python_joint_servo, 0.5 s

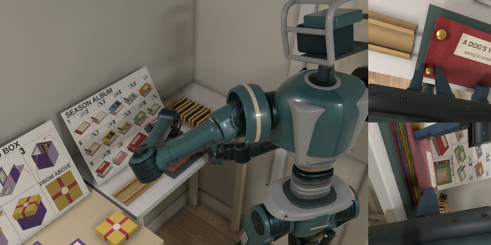R joints 34 -11 -98 78 -38 -53 -6, 342 281 43, 70 65 -29, 21 20 96, 0. L joints -30 71 10 124 -116 81 65, 286 394 45, 1 -1 -100, 60 -80 1, 23. Torso joints 475. Base. Camera -865 652 1155, 76 -21 -62, -26 -96 0
right.servo_j([0.589, -0.191, -1.712, 1.357, -0.664, -0.925, -0.104])
right.gripper.move(0.000)
left.servo_j([-0.529, 1.237, 0.167, 2.159, -2.022, 1.415, 1.143])
left.gripper.move(0.023)
torso.move(0.475)
base.move(0.000, 0.000, 0.000)

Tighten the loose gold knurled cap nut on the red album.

right.servo_j([0.589, -0.191, -1.712, 1.354, -0.660, -0.924, -0.105])
left.servo_j([-0.436, 1.012, 0.213, 2.162, -2.139, 1.618, 2.131])
